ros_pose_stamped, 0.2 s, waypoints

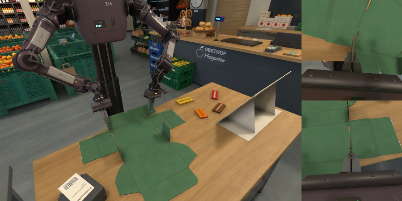R 354 -153 850, 66 -2 -75, -6 -100 -3, 2. L 372 126 850, 0 -27 -96, 21 -94 27, 2. Base. Camera 1125 -273 1427, -75 40 -53, 50 86 -5
right_pose: {position: {x: 0.3540, y: -0.1533, z: 0.8496}, orientation: {x: -0.934, y: 0.035, z: -0.355, w: 0.001}}
right_gripper: {position: 0.0020}
left_pose: {position: {x: 0.3717, y: 0.1262, z: 0.8497}, orientation: {x: 0.985, y: 0.106, z: -0.015, w: 0.138}}
left_gripper: {position: 0.0020}
base: {forward: 0.0000, left: 0.0000, turn_left: 0.000}

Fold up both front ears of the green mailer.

right_pose: {position: {x: 0.3544, y: -0.1542, z: 0.8497}, orientation: {x: -0.934, y: 0.033, z: -0.356, w: 0.002}}
right_gripper: {position: 0.0000}
left_pose: {position: {x: 0.3723, y: 0.1203, z: 0.8503}, orientation: {x: 0.993, y: 0.068, z: -0.019, w: 0.093}}
left_gripper: {position: 0.0002}
base: {forward: 0.0000, left: 0.0001, turn_left: 0.000}
